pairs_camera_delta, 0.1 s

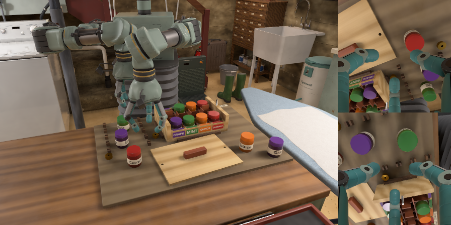R -146 -46 906, 1 88 47, 46 -42 78, 50, tips 0 -33 146, 28 16 146, -28 17 146. L -65 37 746, 1 88 47, -89 23 -40, 54, tips 0 34 146, 30 -18 147, -30 -18 146. Base. Camera 549, -1 -88 -47

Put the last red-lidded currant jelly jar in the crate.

R: position x=+0 y=+0 z=+0 rotation rx=+0.0 ry=+0.0 rz=+0.1 thumb thumb_x=+0 thumb_y=+0 thumb_z=+0 index index_x=-1 index_y=+0 index_z=+0 middle middle_x=+0 middle_y=+0 middle_z=+0 | L: position x=+0 y=+0 z=+0 rotation rx=+0.0 ry=-0.1 rz=+0.1 grip=+1 thumb thumb_x=+0 thumb_y=+0 thumb_z=+0 index index_x=+0 index_y=+0 index_z=+0 middle middle_x=+0 middle_y=+0 middle_z=+0 | base forward=+0 left=+0 turn_left=-3.1
